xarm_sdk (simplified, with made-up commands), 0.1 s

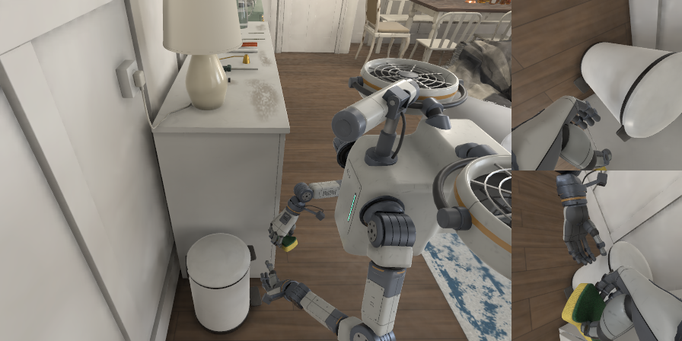R 243 -157 399, -3 -15 -99, 74 66 -12, 42, tips 16 12 125, 21 70 126, 4 68 126, -13 64 123, -27 64 109. L 316 -46 363, 33 -94 -3, -17 -9 98, 50, tips 15 -15 125, 21 -79 125, 4 -79 125, -12 -80 122, -27 -82 109. Camera 384 665 1360, -2 -80 -60, -100 2 2
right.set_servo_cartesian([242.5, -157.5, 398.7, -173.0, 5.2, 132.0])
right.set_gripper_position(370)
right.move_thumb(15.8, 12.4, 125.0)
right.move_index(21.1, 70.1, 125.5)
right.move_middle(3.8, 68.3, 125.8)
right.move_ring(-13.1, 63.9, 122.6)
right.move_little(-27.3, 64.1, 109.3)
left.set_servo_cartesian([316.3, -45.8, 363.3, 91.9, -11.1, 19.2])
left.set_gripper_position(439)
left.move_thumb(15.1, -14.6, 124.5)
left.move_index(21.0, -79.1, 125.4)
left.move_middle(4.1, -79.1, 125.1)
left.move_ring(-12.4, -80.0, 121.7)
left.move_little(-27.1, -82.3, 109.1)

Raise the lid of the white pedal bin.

right.set_servo_cartesian([242.6, -157.4, 398.2, -173.0, 5.2, 132.0])
right.set_gripper_position(238)
right.move_thumb(14.8, 19.9, 124.7)
right.move_index(21.1, 66.5, 125.1)
right.move_middle(3.9, 66.1, 125.0)
right.move_ring(-12.9, 62.6, 121.6)
left.set_servo_cartesian([325.6, -63.2, 363.9, 92.0, -11.4, 18.9])
left.set_gripper_position(442)
left.move_thumb(15.2, -14.3, 124.6)
left.move_index(21.0, -79.3, 125.4)
left.move_middle(4.1, -79.2, 125.2)
